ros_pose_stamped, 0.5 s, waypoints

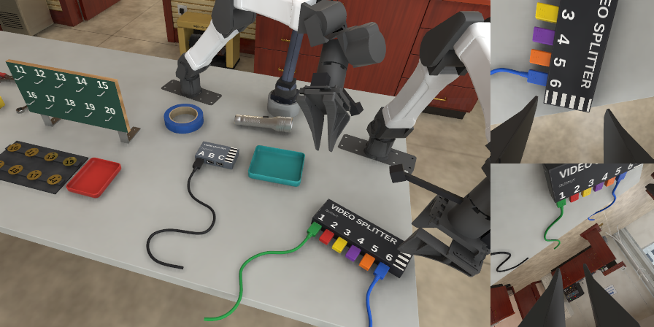R 301 203 964, 79 16 -60, 6 94 33, 25. L 369 408 882, 3 -18 -98, -98 20 -6, 75. Camera 853 299 1419, -65 -32 -69, -47 88 2
right_pose: {position: {x: 0.3011, y: 0.2026, z: 0.9642}, orientation: {x: 0.099, y: 0.888, z: 0.137, w: 0.428}}
right_gripper: {position: 0.0254}
left_pose: {position: {x: 0.3694, y: 0.4079, z: 0.8824}, orientation: {x: 0.629, y: -0.772, z: 0.078, w: 0.047}}
left_gripper: {position: 0.0746}

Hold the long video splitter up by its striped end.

right_pose: {position: {x: 0.3011, y: 0.2026, z: 0.9642}, orientation: {x: 0.099, y: 0.888, z: 0.138, w: 0.428}}
left_pose: {position: {x: 0.3776, y: 0.4148, z: 0.8653}, orientation: {x: 0.627, y: -0.771, z: 0.073, w: 0.078}}
